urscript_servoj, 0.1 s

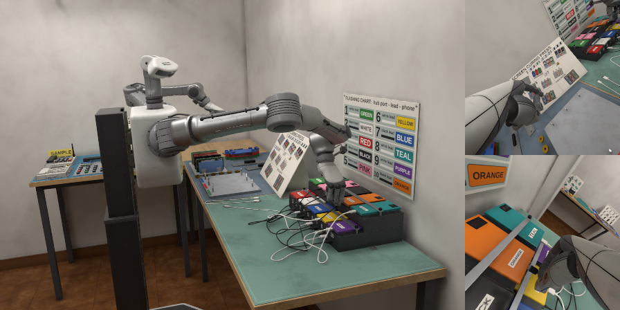R joints 93 59 -104 83 -95 88 -46, 631 -338 117, -1 12 -99, -5 -99 -11, 0, tips 19 47 121, 19 59 126, 7 47 76, -11 44 67. L joints 103 130 -98 131 -79 54 -173, 378 407 283, 0 0 -100, -97 23 0, 0, tips 27 -86 102, 31 -119 131, 6 -43 70, -10 -41 63. Torso joints 710. Base. Camera -4 -1508 633, 22 95 -24, 97 -24 -5
servoj([1.6224, 1.0379, -1.8185, 1.4555, -1.6578, 1.5412, -0.8062]) # right
rq_move(255) # right
set_thumb([0.019, 0.047, 0.121]) # right
set_index([0.019, 0.059, 0.126]) # right
set_middle([0.007, 0.047, 0.076]) # right
set_ring([-0.011, 0.044, 0.067]) # right
servoj([1.7990, 2.2766, -1.7045, 2.2894, -1.3823, 0.9446, -3.0147]) # left
rq_move(255) # left
set_thumb([0.027, -0.086, 0.102]) # left
set_index([0.031, -0.119, 0.131]) # left
set_middle([0.006, -0.043, 0.070]) # left
set_ring([-0.010, -0.041, 0.063]) # left
set_torso([0.710])
set_base([0.000, 0.000, 0.0000])

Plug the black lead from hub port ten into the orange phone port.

servoj([1.6224, 1.0387, -1.8185, 1.4549, -1.6581, 1.5409, -0.8077]) # right
set_index([0.020, 0.053, 0.123]) # right
set_middle([0.007, 0.048, 0.074]) # right
set_ring([-0.011, 0.044, 0.066]) # right
set_thumb([0.027, -0.085, 0.103]) # left
set_middle([0.006, -0.043, 0.069]) # left
set_base([0.000, 0.000, 0.0005])
